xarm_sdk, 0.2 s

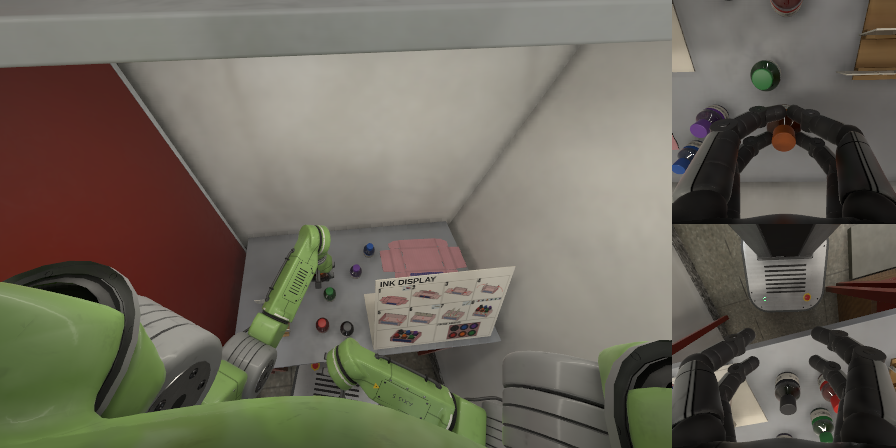R 132 -13 76, 0 0 -100, 1 100 0, 60, tips 18 -38 147, 18 37 147, -18 37 147, -18 -38 147. L 397 106 115, 1 -1 -100, -19 98 -1, 0, tips 18 10 143, 18 -6 141, -18 -19 146, -18 20 146. Base. Camera 103 9 883, 56 8 -82, 13 -99 0
right.set_servo_cartesian([131.9, -13.0, 75.9, 179.9, -0.1, 179.5])
right.set_gripper_position(403)
right.move_thumb(18.4, -38.3, 146.6)
right.move_index(18.4, 37.4, 146.8)
right.move_middle(-18.4, 37.4, 146.8)
right.move_ring(-18.4, -38.0, 146.6)
left.set_servo_cartesian([397.3, 106.3, 114.8, -179.6, 0.3, -169.2])
left.set_gripper_position(0)
left.move_thumb(18.4, 10.0, 142.9)
left.move_index(18.4, -5.7, 141.3)
left.move_middle(-18.4, -18.9, 146.2)
left.move_ring(-18.4, 19.6, 146.2)
base.move(0.0, 0.0, 0.0)

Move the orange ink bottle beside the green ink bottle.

right.set_servo_cartesian([131.5, -12.9, 76.1, 179.9, 0.1, 179.5])
right.set_gripper_position(405)
right.move_thumb(18.4, -38.2, 146.7)
right.move_index(18.4, 37.7, 146.8)
right.move_middle(-18.4, 37.7, 146.8)
right.move_ring(-18.4, -38.4, 146.8)
left.set_servo_cartesian([335.4, 117.9, 102.0, -180.0, -0.2, -169.2])
left.move_thumb(18.4, 9.9, 142.9)
left.move_index(18.4, -5.6, 141.2)
left.move_middle(-18.4, -3.2, 140.5)
left.move_ring(-18.4, 3.9, 140.5)
base.move(0.1, 0.0, 0.0)
